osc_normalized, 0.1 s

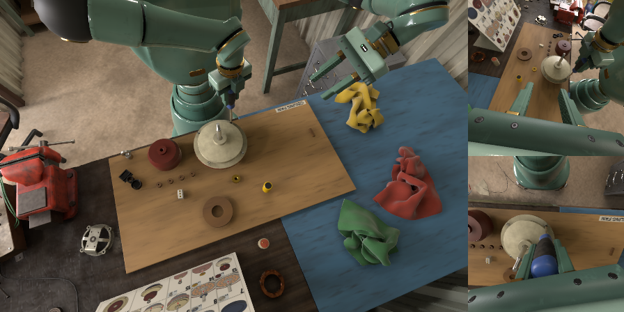R 361 57 215, 0 -1 -100, -28 96 -1, 29. L 501 237 359, -1 -71 -70, -100 1 0, 45. Base. Camera 770 -78 801, -36 13 -93, 34 94 0

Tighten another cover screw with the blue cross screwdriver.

[0.005, 0.003, 0.000, -0.002, 0.002, -0.315, 0.66, 0.000, 0.000, 0.000, 0.000, 0.000, 0.000, 0.18, 0.000, 0.000, 0.000]
